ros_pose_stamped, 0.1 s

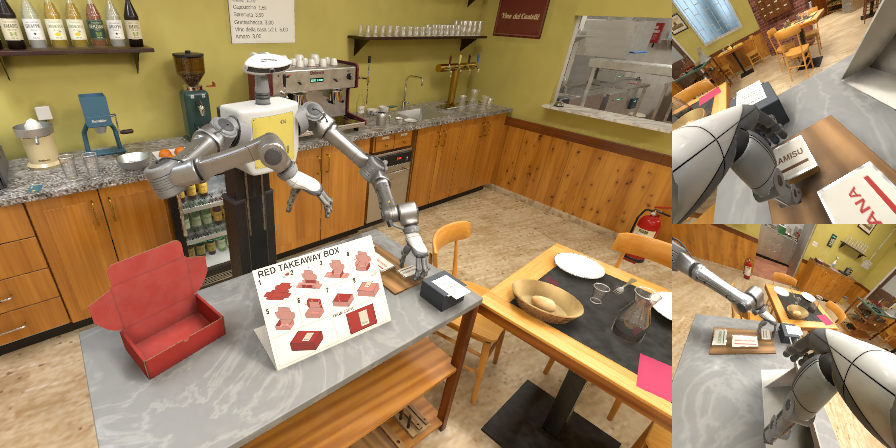R 601 -241 1163, -16 9 -98, 70 71 -5, 104, tips 9 -10 133, 25 112 135, 7 113 135, -11 113 131. L 791 118 838, -5 -20 -98, -97 24 0, 77, tips 11 -4 134, 25 -98 136, 6 -98 135, -11 -99 131. Base. Camera 1423 -982 1723, -60 64 -49, 72 70 3
right_pose: {position: {x: 0.6009, y: -0.2412, z: 1.1626}, orientation: {x: -0.381, y: -0.920, z: -0.009, w: 0.092}}
right_gripper: {position: 0.1037}
right_thumb: {thumb_x: 0.0088, thumb_y: -0.0098, thumb_z: 0.1327}
right_index: {index_x: 0.0249, index_y: 0.1121, index_z: 0.1346}
right_middle: {middle_x: 0.0069, middle_y: 0.1132, middle_z: 0.1350}
right_ring: {ring_x: -0.0111, ring_y: 0.1130, ring_z: 0.1314}
left_pose: {position: {x: 0.7914, y: 0.1185, z: 0.8382}, orientation: {x: 0.614, y: -0.783, z: 0.062, w: 0.083}}
left_gripper: {position: 0.0774}
left_thumb: {thumb_x: 0.0110, thumb_y: -0.0041, thumb_z: 0.1342}
left_index: {index_x: 0.0247, index_y: -0.0979, index_z: 0.1357}
left_middle: {middle_x: 0.0063, middle_y: -0.0975, middle_z: 0.1351}
left_ring: {ring_x: -0.0112, ring_y: -0.0986, ring_z: 0.1312}
base: {forward: 0.0000, left: 0.0000, turn_left: 0.000}

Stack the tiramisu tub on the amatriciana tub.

right_pose: {position: {x: 0.6006, y: -0.2411, z: 1.1627}, orientation: {x: -0.381, y: -0.920, z: -0.009, w: 0.091}}
right_thumb: {thumb_x: 0.0083, thumb_y: -0.0098, thumb_z: 0.1327}
right_index: {index_x: 0.0250, index_y: 0.1120, index_z: 0.1347}
right_middle: {middle_x: 0.0069, middle_y: 0.1131, middle_z: 0.1355}
right_ring: {ring_x: -0.0111, ring_y: 0.1129, ring_z: 0.1313}
left_pose: {position: {x: 0.7909, y: 0.1184, z: 0.8335}, orientation: {x: 0.614, y: -0.782, z: 0.063, w: 0.081}}
left_thumb: {thumb_x: 0.0108, thumb_y: -0.0041, thumb_z: 0.1342}
left_index: {index_x: 0.0247, index_y: -0.0983, index_z: 0.1349}
left_middle: {middle_x: 0.0064, middle_y: -0.0980, middle_z: 0.1351}
left_ring: {ring_x: -0.0112, ring_y: -0.0980, ring_z: 0.1313}
